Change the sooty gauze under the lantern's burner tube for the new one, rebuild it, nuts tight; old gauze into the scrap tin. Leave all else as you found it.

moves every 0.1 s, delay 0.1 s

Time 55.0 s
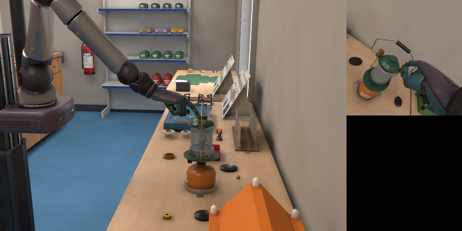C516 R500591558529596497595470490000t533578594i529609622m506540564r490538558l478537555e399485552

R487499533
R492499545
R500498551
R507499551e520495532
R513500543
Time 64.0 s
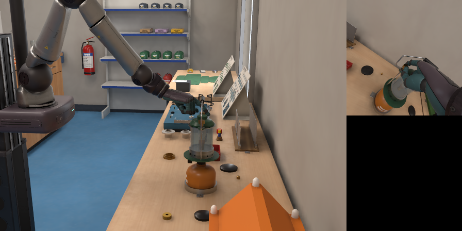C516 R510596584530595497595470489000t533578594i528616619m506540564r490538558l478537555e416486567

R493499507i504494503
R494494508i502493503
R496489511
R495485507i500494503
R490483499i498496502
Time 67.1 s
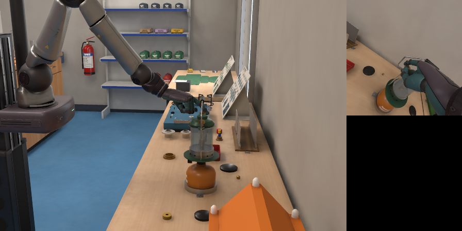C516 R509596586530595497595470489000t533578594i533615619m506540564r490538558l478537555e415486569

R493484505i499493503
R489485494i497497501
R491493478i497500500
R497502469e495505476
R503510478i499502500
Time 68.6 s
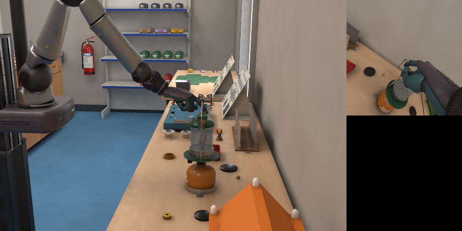C516 R509594588529596497595471489000t533578594i530611621m506540564r490538558l478537555e415485570

R487488491i499500500
R490495476
R497503469i499501500
R503510478
R507512495
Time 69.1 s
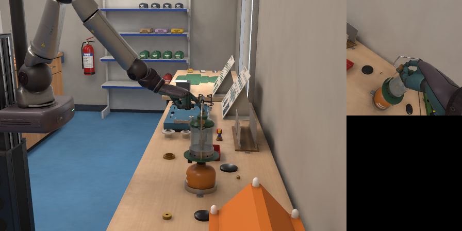C516 R506592581529596497595471490000t533578594i529610621m506540564r490538558l478537555e410483569

R506511508
R505508513
R503505513
R502503513
R500500514i503495502
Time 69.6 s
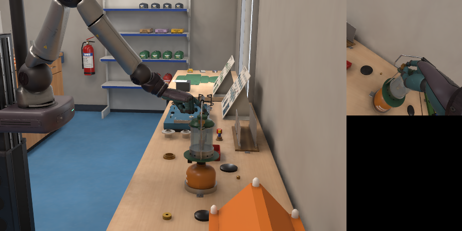C516 R509595583530595497595470489000t533578594i526614620m506540564r490538558l478537555e414486567

R499496515i503494502
R496492515i504493503
R493489512i503492503
R489487502i501496501
R487487493i499501499
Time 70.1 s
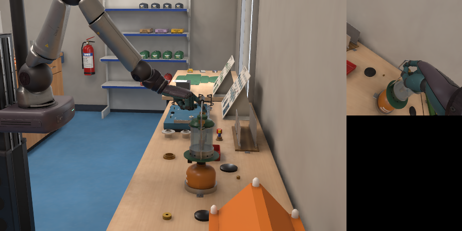C516 R509593589529596497595471490000t533578594i530607622m506540564r490538558l478537555e414484572

R489491491
R493495494i499503499
hold
hold
hold
R489501493
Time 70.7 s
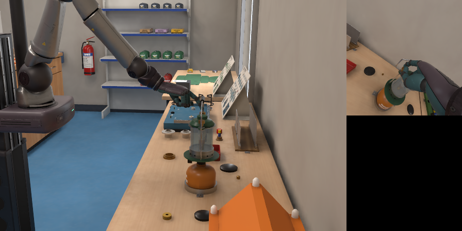C516 R506590586529596497595471490000t533578594i529610621m506540564r490538558l478537555e409481572

R480503488
R480503488
hold
hold
R499500499
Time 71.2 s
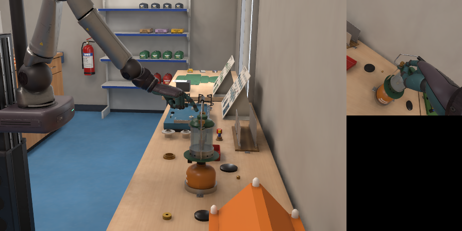C516 R500591583529596497595471490000t533578594i529610621m506540564r490538558l478537555e406481569

hold
hold
R501499494
R505500488
R513502486e508508489
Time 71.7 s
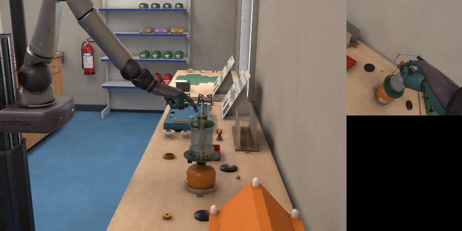C516 R501591582529596497595471490000t533578594i529610621m506540564r490538558l478537555e406481569

R519504490e514510490
R519507500
R514509508
R509509512
R505508512
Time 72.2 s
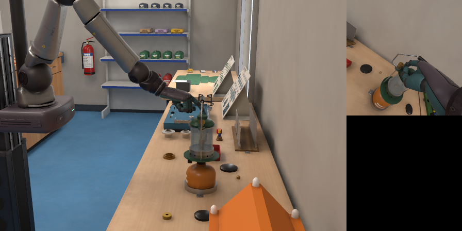C516 R508594580529596497595471490000t533578594i528610621m506540564r490538558l478537555e411484566

R503505512
R501503513i503498501
R500500514
R499496516
R497492515i504494503
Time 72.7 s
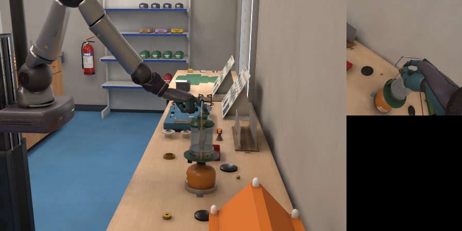C516 R510595585530595497595470489000t533578594i527615619m506540564r490538558l478537555e415485568

R494489512i503493503
R489487501i500497501
R486488491i499500500
R490495476i498502499
R497504469
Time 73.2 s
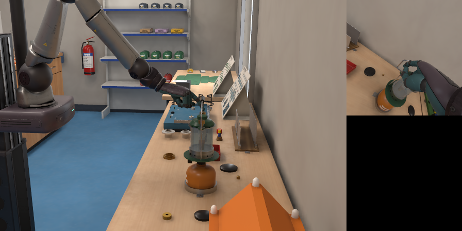C516 R507591587529596497595470490000t533578594i530609622m506540564r490538558l478537555e411482572

R503510478
R507512495
R506510508
R505508512
R503505512i502499500
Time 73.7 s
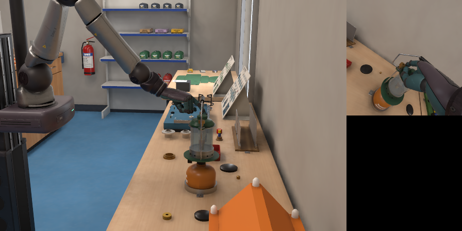C516 R508594581529596497595470489000t533578594i526611621m506540564r490538558l478537555e413485567

R502503513i503498501
R501500514
R499496516
R497492515i504493503
R493489511i502493503
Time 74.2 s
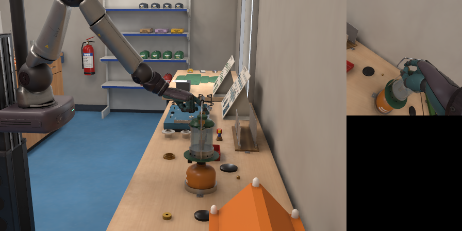C516 R510595586529596497595470489000t533578594i529612620m506540564r490538558l478537555e415485570

R490487501i500497501
R485488492i499501500
R478492484i498502499
R474498483e481495485
R479501487
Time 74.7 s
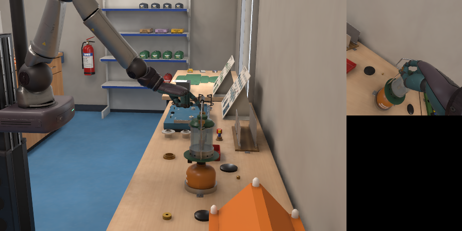C516 R504590585529596497595470490000t533578594i529609622m506540564r490538558l478537555e409481572

hold
hold
hold
hold
R502500494
R506500488
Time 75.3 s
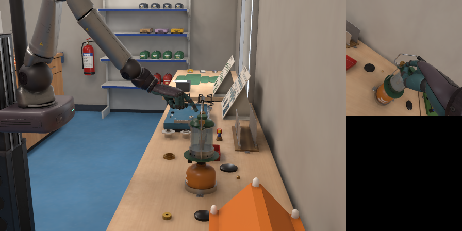C516 R500591583529596497595471490000t533578594i529610621m506540564r490538558l478537555e406481569

R514502487
R519504490
R518508500
R514510507
R508509512
